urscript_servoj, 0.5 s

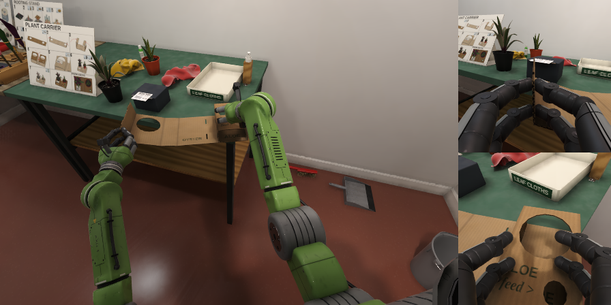R joints -7 14 58 48 29 -78 105, 769 -82 950, 80 21 -57, 26 -97 0, 50, tips 18 -33 146, 18 33 146, -18 33 147, -18 -34 146. L joints 14 -4 29 89 38 -31 73, 707 294 929, 100 1 0, 1 -100 4, 0, tips 19 4 145, 18 -8 146, -18 -6 145, -18 6 146. Torso joints 558. Base. Head -6 45. Camera 111 -8 1407, 70 -8 -71, -11 -99 0
servoj([-0.1255, 0.2468, 1.0206, 0.8459, 0.5056, -1.3581, 1.8260]) # right
rq_move(154) # right
set_thumb([0.018, -0.033, 0.146]) # right
set_index([0.018, 0.033, 0.146]) # right
set_middle([-0.018, 0.033, 0.147]) # right
set_ring([-0.018, -0.034, 0.146]) # right
servoj([0.2403, -0.0656, 0.5028, 1.5496, 0.6603, -0.5452, 1.2764]) # left
rq_move(255) # left
set_thumb([0.019, 0.004, 0.145]) # left
set_index([0.018, -0.008, 0.146]) # left
set_middle([-0.018, -0.006, 0.145]) # left
set_ring([-0.018, 0.006, 0.146]) # left
set_torso([0.558])
set_base([0.000, 0.000, 0.0000])
set_head([-0.1108, 0.7918])

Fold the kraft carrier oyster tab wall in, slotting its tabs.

servoj([-0.1216, 0.2482, 1.0339, 0.8113, 0.5128, -1.3508, 1.8200]) # right
set_index([0.018, 0.032, 0.146]) # right
set_middle([-0.018, 0.038, 0.148]) # right
set_ring([-0.018, -0.034, 0.147]) # right
servoj([0.1918, -0.0509, 0.5040, 1.6121, 0.5263, -0.6125, 1.0485]) # left
set_thumb([0.018, -0.027, 0.123]) # left
set_index([0.018, 0.038, 0.109]) # left
set_middle([-0.018, 0.035, 0.112]) # left
set_ring([-0.018, -0.038, 0.110]) # left
set_torso([0.553])
set_base([0.000, 0.000, -0.0001])
